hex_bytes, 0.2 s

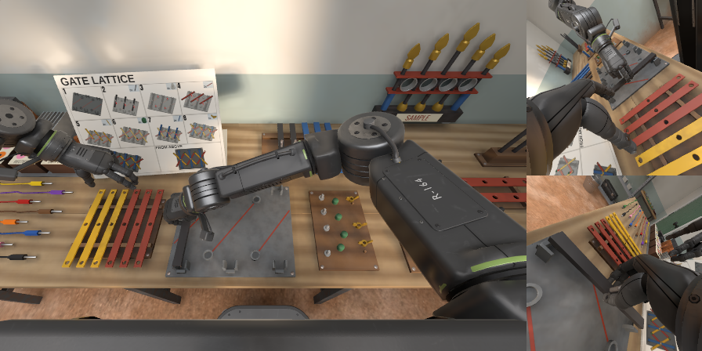R -199 543 238, 0 98 18, -100 0 -1, 15, tips 13 26 105, 20 54 106, 5 54 105, -9 35 47, -18 35 43. L -359 449 288, 0 100 0, -100 0 0, 81, tips 13 11 103, 20 -89 104, 5 -90 105, -8 -33 56, -18 -33 50. Base. Head 0 55. Camera 597, 0 82 57, 100 0 0

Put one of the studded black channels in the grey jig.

81D7F7891800800800FD17EE7FE8038008008008008008007FC8107F1800800800800800800800800800000800800800800800800800800800800800800800800800800800800800800
